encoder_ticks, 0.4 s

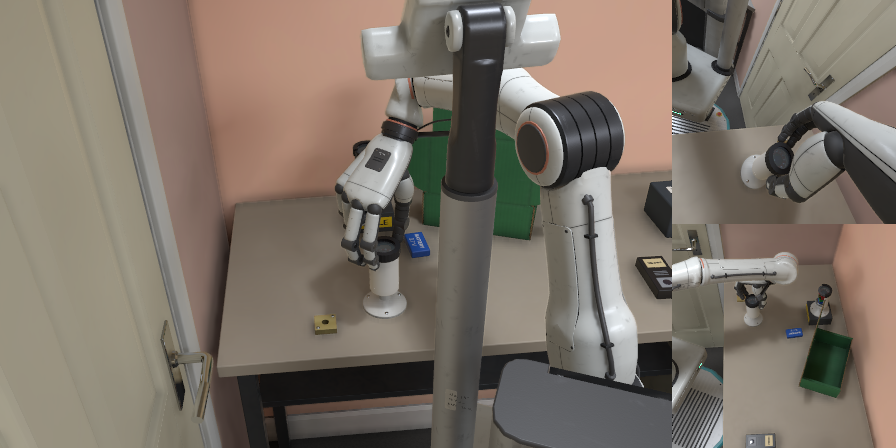R joints -42 14 92 -6 114 -161, 326 374 136, 1 0 -100, -95 32 -1, 67, tips 21 22 177, 34 110 178, 9 111 178, -14 57 94, -30 55 85. Torso joints 435. Base. Camera -612 58 854, 76 33 -56, 36 -93 -5
1576,2207,3100,1975,3342,212,67,21,22,177,34,110,178,9,111,178,-14,57,94,-30,55,85,435,0,0,2048

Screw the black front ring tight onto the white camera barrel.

1580,2204,3105,1985,3334,231,57,21,27,177,34,106,179,9,106,178,-14,57,93,-30,55,85,435,0,0,2048
